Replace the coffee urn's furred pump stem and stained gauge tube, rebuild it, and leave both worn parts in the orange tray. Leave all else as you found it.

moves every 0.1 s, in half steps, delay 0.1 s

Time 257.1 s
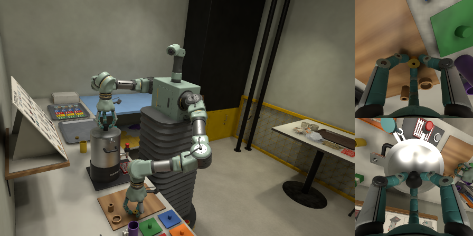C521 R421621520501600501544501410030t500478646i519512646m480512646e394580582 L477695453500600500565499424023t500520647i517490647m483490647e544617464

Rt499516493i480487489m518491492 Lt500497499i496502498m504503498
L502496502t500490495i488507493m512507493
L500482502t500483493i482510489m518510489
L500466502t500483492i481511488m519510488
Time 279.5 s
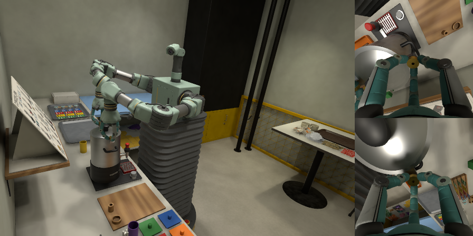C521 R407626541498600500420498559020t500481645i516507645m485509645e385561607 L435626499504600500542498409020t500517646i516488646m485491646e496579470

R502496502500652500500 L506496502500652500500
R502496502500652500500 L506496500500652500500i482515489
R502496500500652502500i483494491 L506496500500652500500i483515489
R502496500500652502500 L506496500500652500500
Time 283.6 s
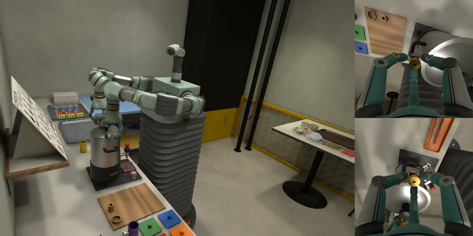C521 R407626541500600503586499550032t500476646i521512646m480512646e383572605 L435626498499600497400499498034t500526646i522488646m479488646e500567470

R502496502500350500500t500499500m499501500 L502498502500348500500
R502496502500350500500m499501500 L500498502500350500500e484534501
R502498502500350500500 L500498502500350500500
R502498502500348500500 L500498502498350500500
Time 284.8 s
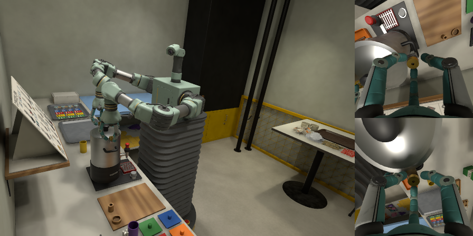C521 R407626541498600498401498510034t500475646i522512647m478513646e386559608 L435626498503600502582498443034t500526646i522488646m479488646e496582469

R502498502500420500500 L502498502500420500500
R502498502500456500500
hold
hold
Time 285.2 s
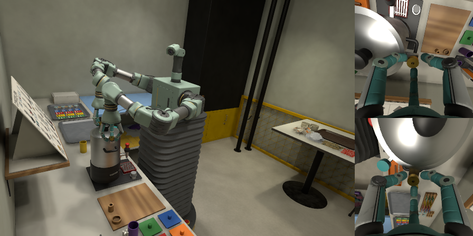C521 R407626541499600498403498475034t500475646i522512647m478513646e386558608 L435626498502600503597498475034t500526646i522488646m479488646e496586470

hold
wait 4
L500496504
hold
hold
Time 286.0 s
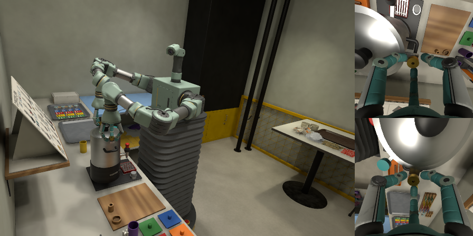C521 R407626541499600498403498475034t500475646i522512647m478513646e386558608 L435626499502600502597498475034t500526646i522488646m479488646e496586470

L502498502
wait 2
R502496502t500505500i495498500m506496500 Lt500492500i496502500m504502500
R502496502500502500500m508495500 L504496502t500490500
Rt500505500i495498500m504498500 L504496502500502500500t500496500i496502500m504502500
R502496502500504500500t500505500i495497500m504497500 L502496502500504500500i496502500m504502500
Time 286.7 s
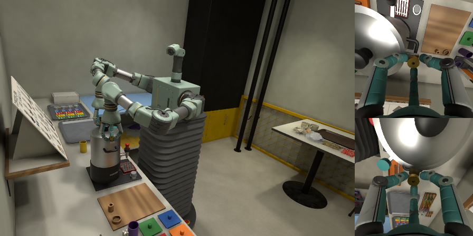C521 R407626541499600498403499475025t500479647i518511647m483510647e386558608 L435626499502600503597498475026t500519647i519489647m481489647e496586470

R502496502500508500500t500501500i499499500m501499500 L502498502500508500500i500501500m504502500
R502498502500518500500t500505498i494496497m508495497 L502498502500518500500t500497499i497502498m502501499
R502498502500542500500t500509495i488493493m513492493 L502498502500542500500t500493498i492505496m507504496
R502498502500572500500t500512494i485492491m516490491e496518494 L502498502500572500500t500491497i490506495m508505495
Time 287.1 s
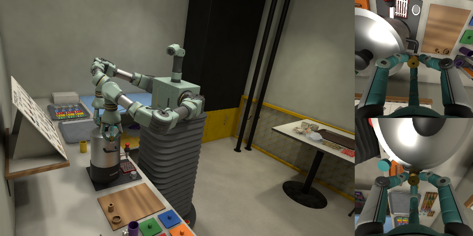C521 R407626541499600498402499481022t500480647i516509647m484510647e386558608 L435626499503600502595498469023t500519646i518489647m484491647e496585470

R504496502500604500500i486493492m514490491 L502496502500604500500t500491497i489507495m510505495
R504496500500626500500 L502496502500626500500t500490496i488508494m512506494
R504496500498640500500 L502496502500640500500t500490495i487509493m514506493
R502496500500646502500i486492492m514489491 L502496502500646500500
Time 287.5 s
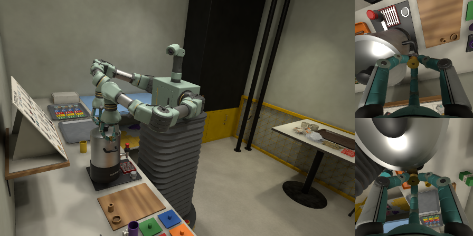C521 R407626541498600499407499537020t500481646i515509646m485510646e385561608 L435626499504600501563498423021t500517646i516489646m484492646e496580470

R502496500500648502500t500513494i484491491m516488490 L502496502500648500500i488510493m514505493
R502496500500648502500t500515493i482490490m518487488 L504496502500648500500
R502496500498648500500 L504496502500646500500t500489495m515505493
R502496500498648500500 L504496502500646500500t500488494i486512491m518506491
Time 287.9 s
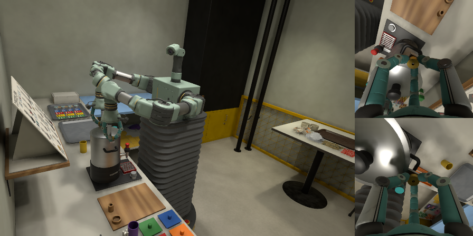C521 R407626541498600501463498593020t500482646i515509646m485509646e385564606 L435626499503600498486498401020t500517646i516489646m484492646e497573470

R502496500500648500500 L504496502500646500500t500486493i484513490m520507489
R502496500500648502500 L506496500500648500500
R502496500500648502500 L506496500502648500500i483513490
R500496500500648502500e495538492 L506496500500648500500t500485493m520507489e510486499
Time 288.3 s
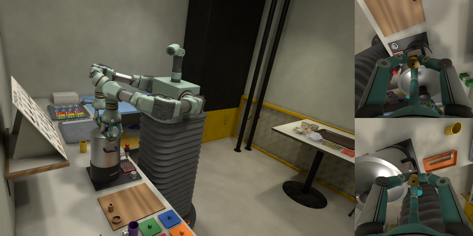C521 R408626541499600502543499590020t500482646i514510646m485509646e384568606 L435626499500600496418498442020t500517646i515490646m484492646e498568470

R500496500500648500500 L506496500500648500500
R500496500500648500500 L506496498500648500500
R500496500500648500500 L506496498500648500500
R500496502500648500500 L504496498500646500500
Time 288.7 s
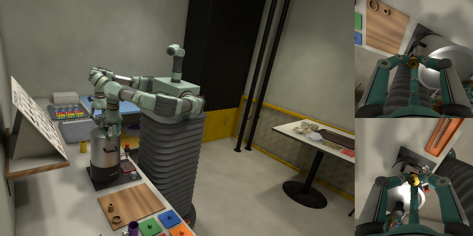C521 R408626541501600502595499530020t500482646i515510646m485510646e383575605 L435626499498600497402498521020t500518646i515490646m484492646e500566470

R500496502500648500500m518486488 L504496496500646500500
R500496502500648500500 L504498496500646500500
R500496502502648500500 L504496496500648500500t499484492i484512490m520505490
R500498502502648500500 L504498496500648500500
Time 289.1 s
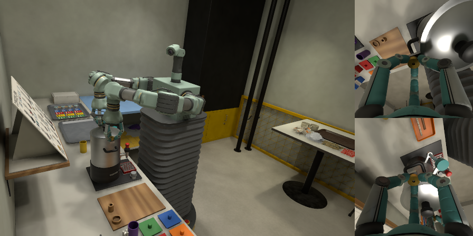C521 R408626541502600501587498450020t500482646i515510646m485510646e383580605 L435626499497600500448498586020t500518646i516490646m484493645e501563470

R502498502500648500500 L502496496500648500500
R502498502500646500500 L502496496500646502500
R502496504500634500500 L500496496500634502500
R502496504500616500500e503538492 L500496498500616502500
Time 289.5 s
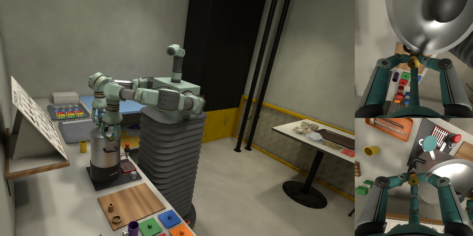C521 R407626541502600499523498403020t500482646i515510646m485510646e383586605 L436626499498600503527498596020t500518646i517491646m485492645e502560471

R502496502500578500500 L500496498498578500500
R502496502500544500500
hold
hold
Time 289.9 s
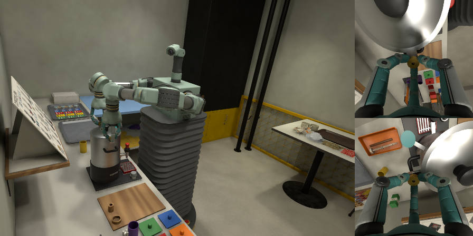C521 R407626541502600498480498402020t500482646i515510646m485509646e383590604 L436626499499600503565498576020t500518646i517491646m485492645e501559471

Ri483489490m518485488
hold
R502496502500498500500t500507497i491494496m509492495 Lt500492496i490506495m510503496
R502496502500496500500t500501500i499500500m501500500 L500496498500496502500t500499500i499500500m500500501
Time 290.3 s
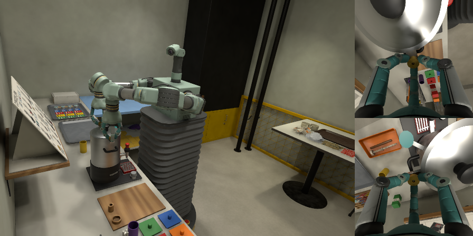C521 R407626541502600498479498402020t500482646i515510646m485509646e383590604 L436626499499600503566498575020t500518646i517491646m485492645e501559471

R502496502500476500500t500499500i501501500m499501500 L500496500500476502500t500501500i501499500m499499500
R502498502500446500500t500498500i502501500m498501500 L500498500500444500500t500502500i502499500m498498500
R502498502500408500500t500496499i503501499m497502499 L500498500500406500500t500503499i503498499m497498499
R502498502500376500500t500495500i505502500m495503500 L502498500500374500500t500503499i503498499m497498499
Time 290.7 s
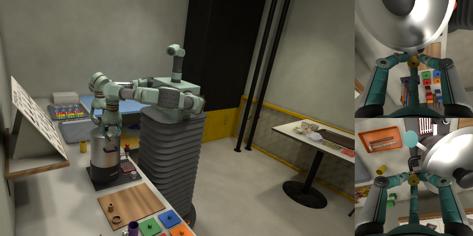C521 R408626541502600499503499400026t500479646i517511646m483511646e383588604 L435626499498600503546498589026t500521647i519490646m483490646e501560471

R500498502500356500500m496502500 L502498502500356500500i502499500
R500496502500346500500i503501500 L502498502500346500500t500502500m498499500
R502496502500342500500i502500500 L502498504500342500500i500499501m498499501
R502498502500340500500m499500500 L502498504500340500500e492524497
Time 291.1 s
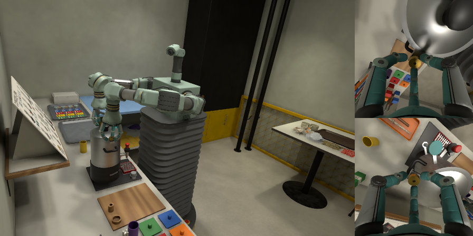C521 R407626541502600501575499434034t500475646i521513646m479513647e383581605 L435626499497600501466498594031t500524646i521488646m480489645e502562470

R502498502500340500500 L502498504500340500500t500501500i500499500m498499501
R502498502500340500500 L502498502500340500500
R502496502500342500500 L502498502500340500500
R502496502500342500500 L500496502500340500500i501500500m499499500
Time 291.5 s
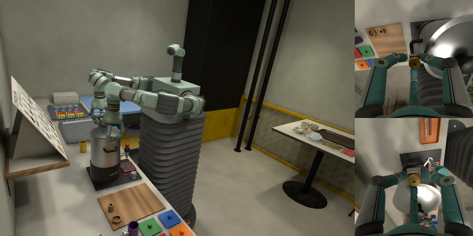C521 R407626541501600503598499517034t500475646i522513646m478513647e383573605 L435626499497600498406498533033t500525646i521487646m479488646e501565470

R502498502500342500500e506470498 L502498502500340498500
R502498502500340500500 L502496502500342498500
R502498502500340498500 L502498502500342498500
R502496502500340498500 L500498502498342500500e484534501
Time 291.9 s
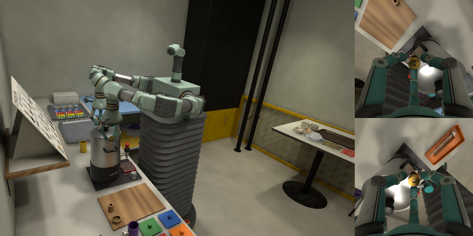C521 R407626541499600503549498587035t500475646i522513646m478513647e384568605 L435626499500600497415499448034t500525646i522487646m478488646e499569470

R502496502500342500500 L500498502498340500500
R502498502498342500500 L502498502498340500500
R502498502498340500500 L502498502500340500500
R502498504500340500500 L502498502500340500500
